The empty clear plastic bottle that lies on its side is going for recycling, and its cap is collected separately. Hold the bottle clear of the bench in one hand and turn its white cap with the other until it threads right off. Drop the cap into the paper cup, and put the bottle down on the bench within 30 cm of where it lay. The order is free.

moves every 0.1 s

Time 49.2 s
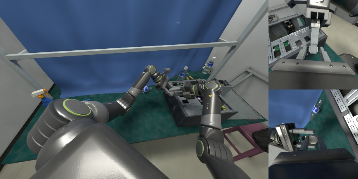C545 R560611356433560544557579479030e573603267 L563611354573560467452511413041e477613327

L504503497
L500500498500500500496
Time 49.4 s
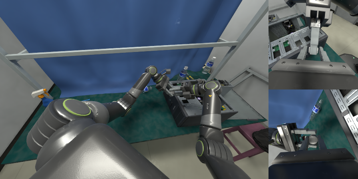C545 R560611356433560544557579479030e573603267 L563612354573560468452511413037e478614326

hold
L500499499500500500496
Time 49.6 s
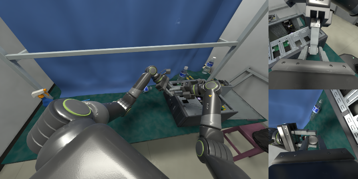C545 R560611356433560544557579479030e573603267 L563612354573560467452511413033e478614326

hold
L500498498500500500496
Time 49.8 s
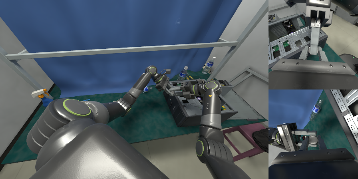C545 R560611356433560544557579479030e573603267 L563612354573560467452511413031e478614326

hold
L500498498501500500496
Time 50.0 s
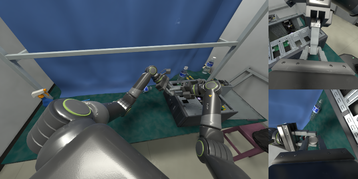C545 R560611356433560544557579479030e573603267 L563612354573560467452511413030e478614326

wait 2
L500499499
R500500498500500500522
